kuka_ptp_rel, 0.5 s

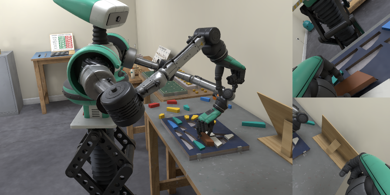R joints 72 69 -46 109 86 -80 8, 477 -261 1219, 1 0 -100, 87 49 1, 27, tips 15 18 125, 15 76 126, 7 44 74, -10 40 66, -21 39 60. L joints 71 6 -87 39 105 -101 -133, 458 58 900, -3 0 -100, 97 24 -3, 14, tips 15 -27 124, 16 -68 125, 7 -44 65, -10 -42 58, -22 -41 52. Torso joints 364. Base. Camera 233 -1201 1522, -4 95 -32, 100 2 -5

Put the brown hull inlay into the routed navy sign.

R: PTP_REL {A1 0.02, A2 -0.05, A3 -0.02, A4 -0.01, A5 -0.03, A6 -0.03, A7 0.02}
R: GRIP(27.1)
L: PTP_REL {A1 -0.78, A2 0.11, A3 0.49, A4 -0.71, A5 0.31, A6 0.53, A7 -0.45}
L: GRIP(0.0)
L: SET_thumb({thumb_x 1.0, thumb_y -0.3, thumb_z 0.4})
